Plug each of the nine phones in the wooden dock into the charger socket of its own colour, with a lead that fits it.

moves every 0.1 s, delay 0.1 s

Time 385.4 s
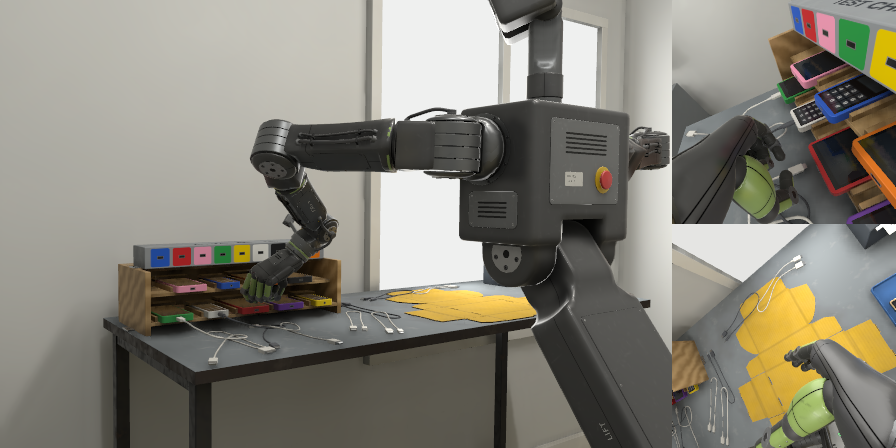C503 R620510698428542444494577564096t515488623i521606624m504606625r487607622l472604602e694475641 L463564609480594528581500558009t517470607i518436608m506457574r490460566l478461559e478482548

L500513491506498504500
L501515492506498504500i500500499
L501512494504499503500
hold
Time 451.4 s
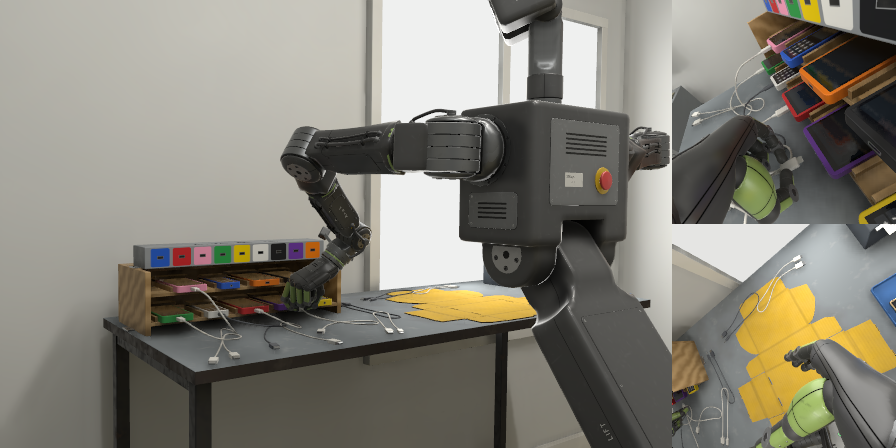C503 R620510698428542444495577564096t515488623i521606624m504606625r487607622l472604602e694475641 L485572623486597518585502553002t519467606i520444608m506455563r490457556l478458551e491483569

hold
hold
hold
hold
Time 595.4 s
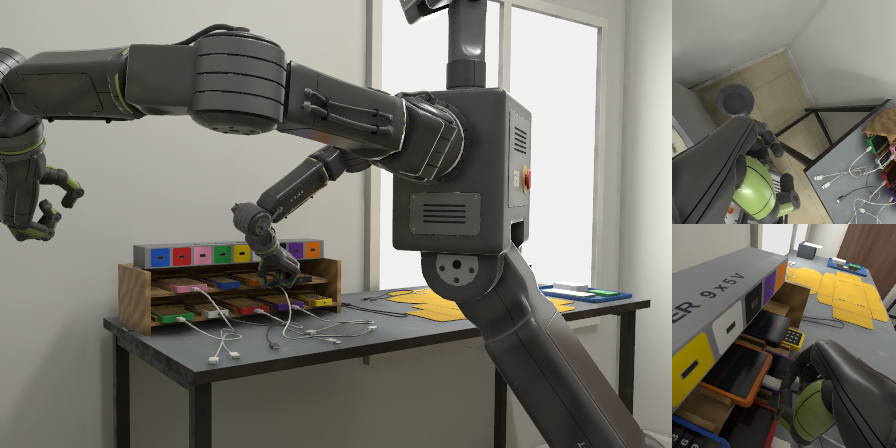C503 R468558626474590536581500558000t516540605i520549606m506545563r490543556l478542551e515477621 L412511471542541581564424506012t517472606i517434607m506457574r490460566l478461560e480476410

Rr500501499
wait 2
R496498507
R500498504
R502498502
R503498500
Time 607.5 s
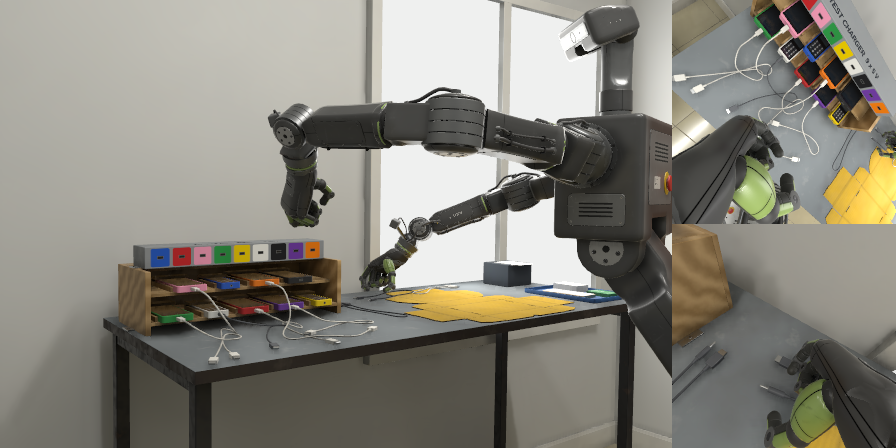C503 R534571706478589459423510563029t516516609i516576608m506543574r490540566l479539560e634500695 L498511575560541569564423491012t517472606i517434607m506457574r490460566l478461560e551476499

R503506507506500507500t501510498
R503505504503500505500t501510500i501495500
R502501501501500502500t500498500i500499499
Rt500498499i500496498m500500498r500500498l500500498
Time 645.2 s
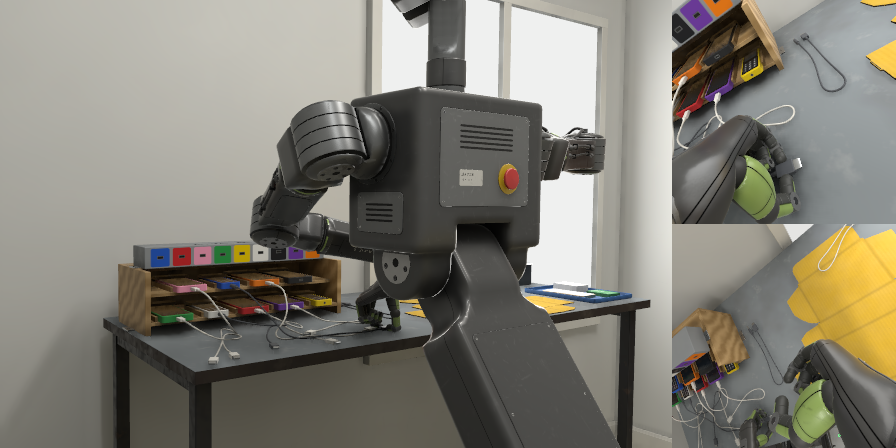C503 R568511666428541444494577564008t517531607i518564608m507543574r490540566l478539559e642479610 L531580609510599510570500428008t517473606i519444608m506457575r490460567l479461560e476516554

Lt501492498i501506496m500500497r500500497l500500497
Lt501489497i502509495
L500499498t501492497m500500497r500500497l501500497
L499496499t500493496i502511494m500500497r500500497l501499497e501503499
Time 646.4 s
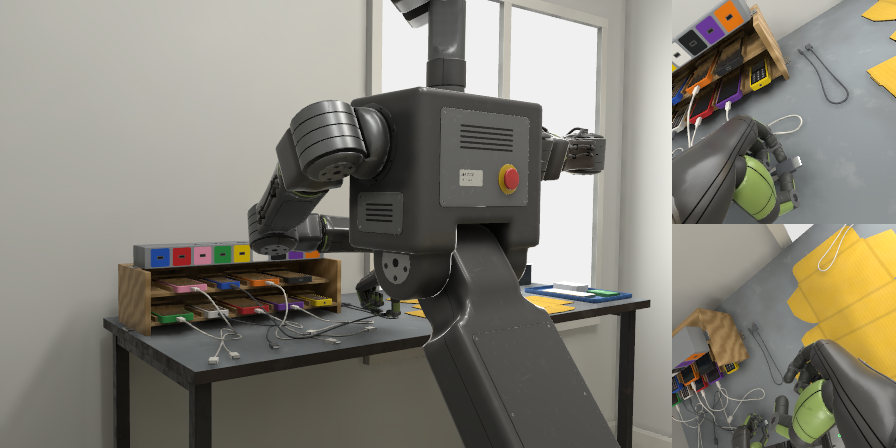C503 R568511666428541444494577564008t517531607i518564608m507543574r490540566l478539559e642479610 L531572608510599510569500428006t518471606i519443608m506456564r490459557l479459552e475519552

Lt499498499m500499499r499499499l500499499
hold
L498498498500499500500t500497499i501506497r500498500l500499500
L490494496500496500500t500493497i501510494m500500501
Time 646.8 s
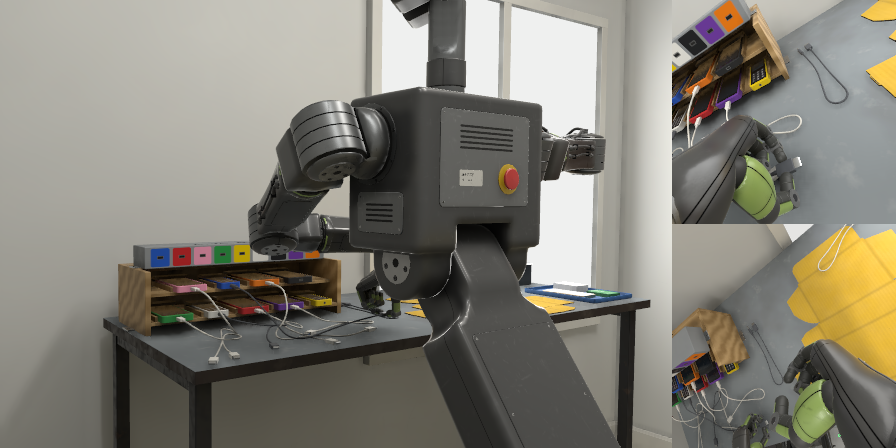C503 R568511666428541444494577564008t517531607i518564608m507543574r490540566l478539559e642479610 L532572608510599510569500428006t517470606i519443608m506456563r490459556l478459551e475519552

L480490494500492500500t500490496i502512493r500499500
L471488492500489500500t500490495i503515492m500499500
L464487491501486501500t500489494i503516491
L455486488501482501500e476489493
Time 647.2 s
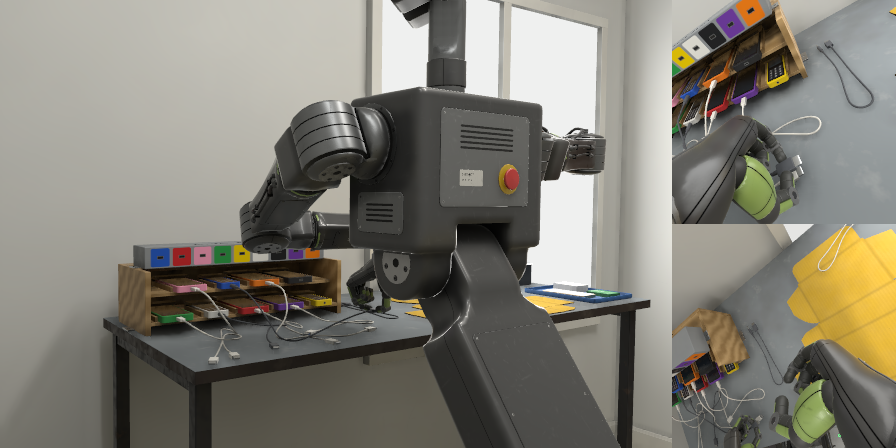C503 R568511667428541444494577564008t517531607i518564608m507543574r490540566l478539559e642479610 L524569606509599511577500436005t518469607i518442609m506455564r490457557l478458551e470518551

L447483486500479500500t500488493i503517489e470473495
L443481485500478501500r500499499e467459496
L441481485500478501500t501486491i503519486e470453495
L441482485500477501500t501483489i504522484e471452491
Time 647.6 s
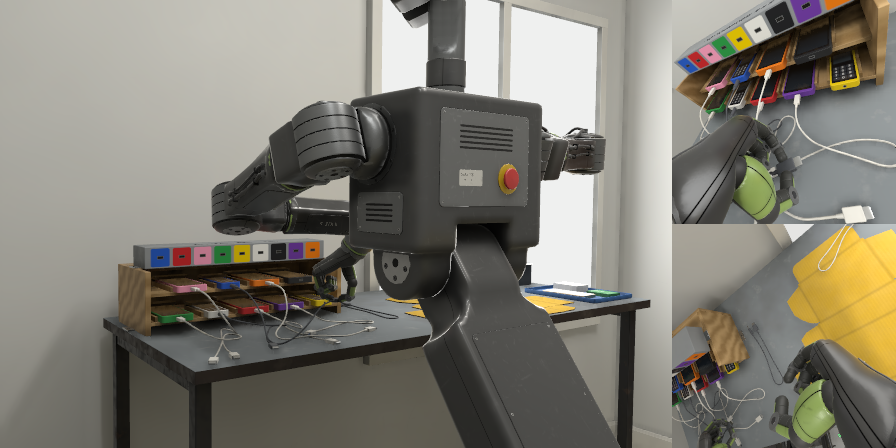C503 R568511666429541444494577564008t517531607i518564608m507543574r490540566l478539559e642479610 L498561600503599514594502466005t518468607i519442610m506455563r490457556l478458551e453502546

L441481485500477501500t501480487i505524481e474455487
L441481485500477501500t502478485i506525479e478455485
Re499499500 L441480485500477500500t502476483i506527477e481454483
L441480485500477500500e482465479
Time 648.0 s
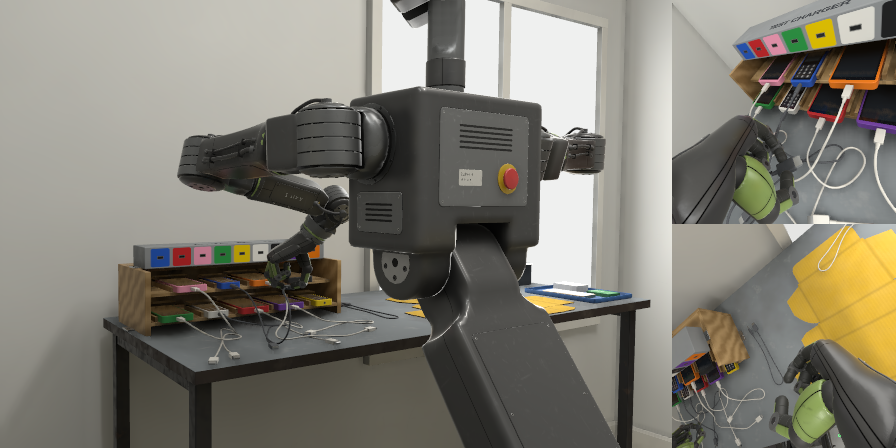C503 R568511666428541444494577564008t517531607i518564608m507543574r490540566l478539559e642479610 L475554595498599515600502496005t518468607i519442610m506455563r490457556l478458551e445487541

L441481485500477501500e485473479
L441481485500477501500t501478484i506527478m500500499l500500499e486479478
L442481485500477501500t500482488i505524482m500500498r500500499
L443482486500477501500t500486491i504520486r500499498l500499498
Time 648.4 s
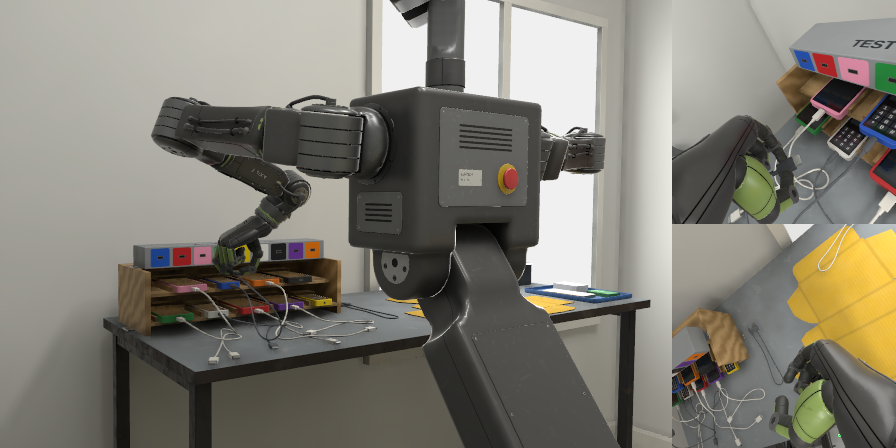C503 R568511666428541444494577564008t517531607i518564608m507543574r490540566l478539559e642479610 L449546589493599514595502531005t518468608i518442610m506454563r490457556l478458551e437473531

L444483490501478501500t499490493i503517489l500499499
L451488500501483501500
L460495510500490501500m500500501r500500501l501501501
L472500516500495501500t500488491i504519486
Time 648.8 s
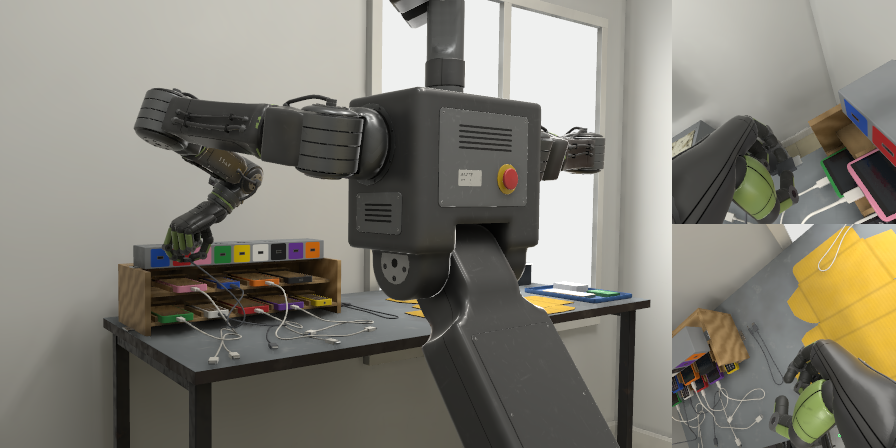C503 R568511666428541444494577564008t517531607i518564608m507543574r490540566l478539559e642479610 L425539586488599512580502559005t518468607i519442610m506455561r490456554l478457549e433472525

L482502518t501485490i504521484
L488503516t501482488i505523482r499501500
L491502511
L495501506t500487492i504519486m500500499r500500499
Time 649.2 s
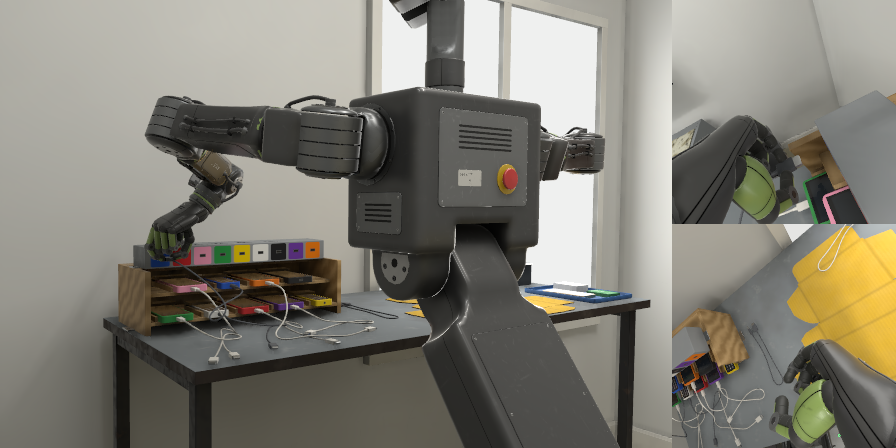C503 R568511667428541444494577564008t517531607i518564608m507543574r490540566l478539559e642479610 L415540593487599511577503563005t518468607i518442610m506455562r490456555l478458550e436474531

Lt500490493i504517488
Lt499490493
L500499498m500500501
hold
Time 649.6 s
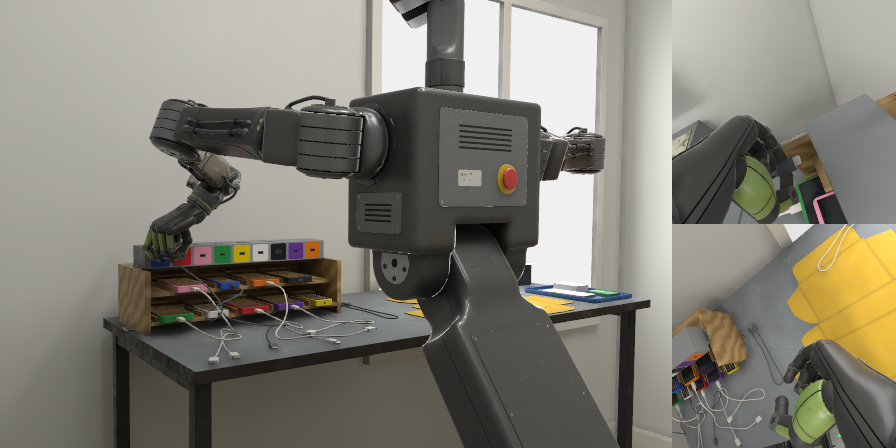C503 R568511666428541444494577564008t517531607i518564608m507543574r490540566l478539559e642479610 L414540595487598511578503563005t518468607i518442610m506455561r490457555l478458550e437475532

hold
hold
hold
L498499503500501500500
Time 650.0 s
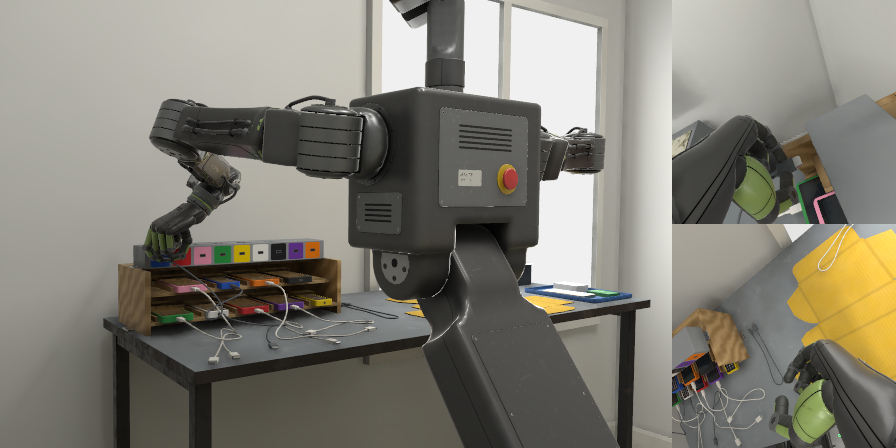C503 R568511666428541444494577564008t517531607i518564608m507543574r490540566l478539559e642479610 L413540595487598511578503563005t517468607i518442610m506454562r490457555l478458550e437475532

L497498506500502500500
L497499507500502500500
L497499506
L497499505500501500500
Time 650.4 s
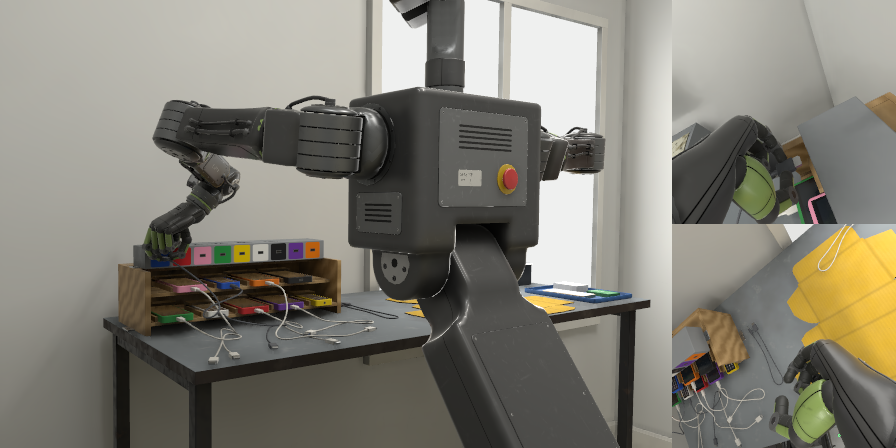C503 R568511667428541444494577564008t517531607i518564608m507543574r490540566l478539559e642479610 L412540598487599511579503561005t517468607i518442610m506454562r490457555l478458550e439476534

L498498504
hold
hold
hold
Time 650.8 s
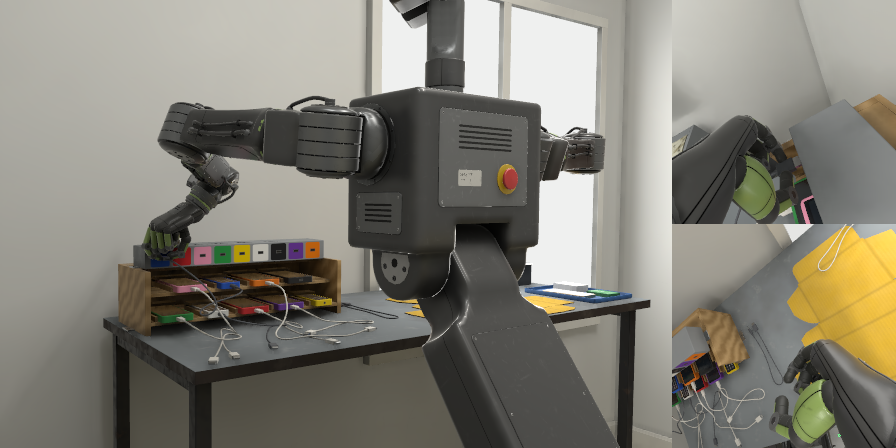C503 R568511666428541444494577564008t517531607i518564608m507543574r490540566l478539559e642479610 L412540600487599511580503560005t517468607i518442610m506454562r490457555l478458550e440476536

hold
L499499499
L498500500
L497500500
L498499501
L499499501499500501500
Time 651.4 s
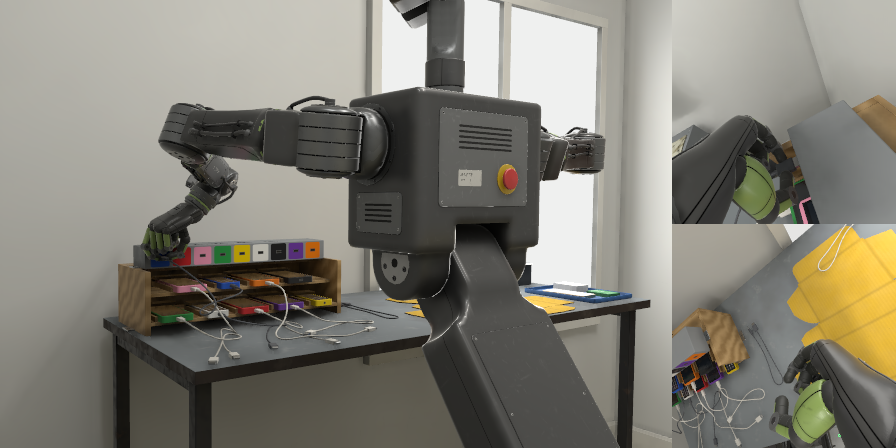C503 R568511667428541444494577564008t517531607i518564608m507543574r490540566l478539559e642479610 L411540601487599511580503561005t517468607i518442610m506454562r490457555l478458550e440476536

L499499501499499502500t499489493i504518487r500500501
L498499502500499501500t499491494i504517488
L498499501501499499500t499489493i504518487
Lt501486491i505521484
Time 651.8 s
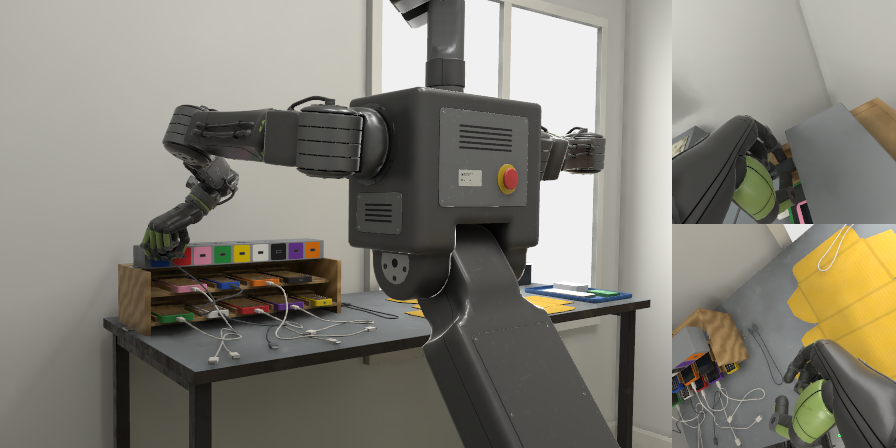C503 R568511666428541444494577564008t517531607i518564608m507543574r490540566l478539559e642479610 L410540601486598510579505561005t517468607i518442610m506454562r490457556l478458550e442477538

L499499500501500499500t501484490i505523482
Lt503481488i506524480
Lt503479486i506526477
L500499500500499500500t504477484i507528475
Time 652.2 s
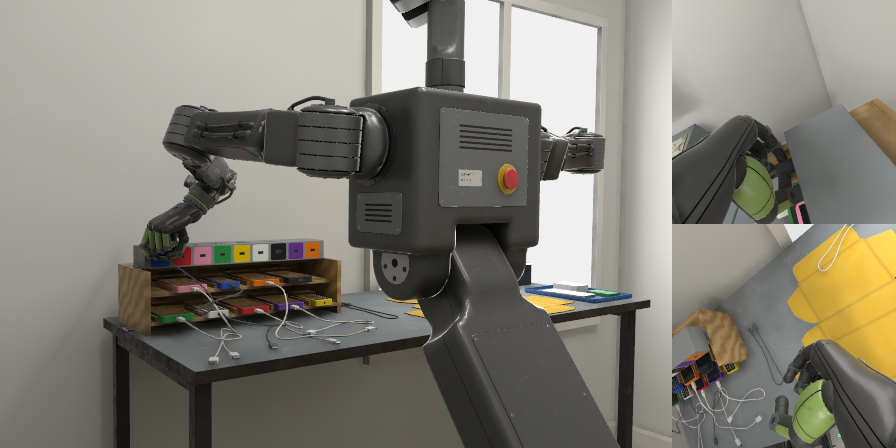C503 R568511666428541444494577564008t517531607i518564608m507543574r490540566l478539559e642479610 L410540601487599511579503562005t516468607i518442610m506454562r490457556l478458550e441477538

L499499502500495500500
L498499504500490500500
L497499505501489500500
L496499506501491500500
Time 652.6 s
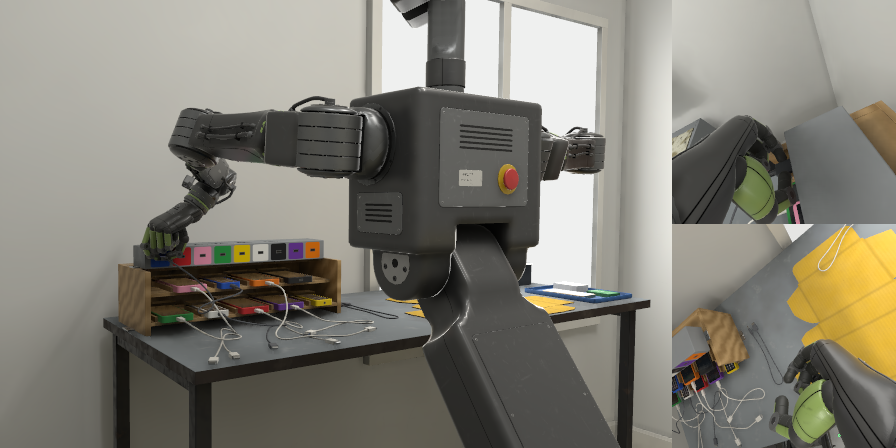C503 R568511666428541444494577564008t517531607i518564608m507543574r490540566l478539559e642479610 L410540602486599509572504569004t515467607i518442610m506454562r490457556l478458550e446479542

L495499506500493499500
L495499506500494499500
L495499506
L495499506
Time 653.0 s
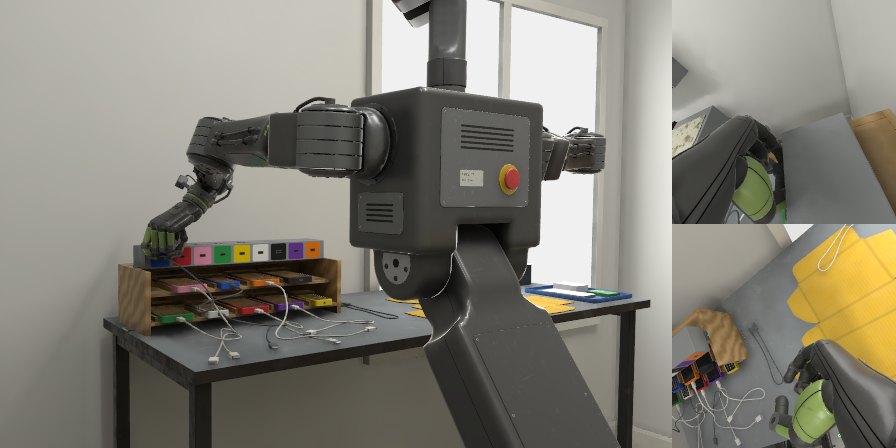C503 R568511666428541444494577564008t517531607i518564608m507543574r490540566l478539559e642479610 L409540604486599508565503576004t511466606i518441610m506454562r490457556l478458550e450482547

L495499505
Lt511478484i507528476
hold
hold
L497500501501503501500
